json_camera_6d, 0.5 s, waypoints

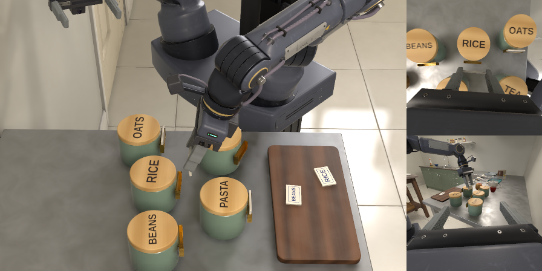R -244 -260 1345, 46 67 -58, -87 24 -42, 110. L -20 34 1131, -37 67 64, 7 -67 74, 49. Camera 903, 0 -75 -67
{"right": {"position": [-0.244, -0.260, 1.345], "rotation": [0.143, -0.706, -0.694, -0.874, 0.240, -0.423], "gripper": 0.110}, "left": {"position": [-0.020, 0.034, 1.131], "rotation": [-0.926, -0.320, -0.200, 0.070, -0.668, 0.741], "gripper": 0.049}}

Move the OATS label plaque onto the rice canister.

{"right": {"position": [-0.244, -0.260, 1.345], "rotation": [0.143, -0.706, -0.693, -0.873, 0.239, -0.424], "gripper": 0.110}, "left": {"position": [-0.028, 0.043, 1.134], "rotation": [-0.917, -0.326, -0.229, 0.052, -0.667, 0.743], "gripper": 0.039}}
